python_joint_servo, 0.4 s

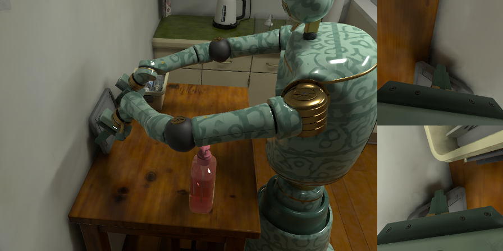R joints 87 1 -90 34 -136 49 115, 778 -64 855, 66 10 -74, -73 -12 -67, 0. L joints 88 22 -94 66 -159 69 145, 732 180 853, 66 14 -74, 72 15 67, 0. Torso joints 267. Base. Camera 187 980 1618, 21 -77 -60, -96 -27 1
right.servo_j([1.514, 0.019, -1.569, 0.598, -2.373, 0.855, 2.009])
right.gripper.move(0.000)
left.servo_j([1.527, 0.380, -1.641, 1.156, -2.769, 1.212, 2.529])
left.gripper.move(0.000)
torso.move(0.267)
base.move(0.000, 0.000, 0.000)

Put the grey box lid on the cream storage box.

right.servo_j([1.592, 0.130, -1.594, 0.847, -2.331, 1.071, 1.999])
left.servo_j([1.614, 0.413, -1.640, 1.282, -2.642, 1.373, 2.414])
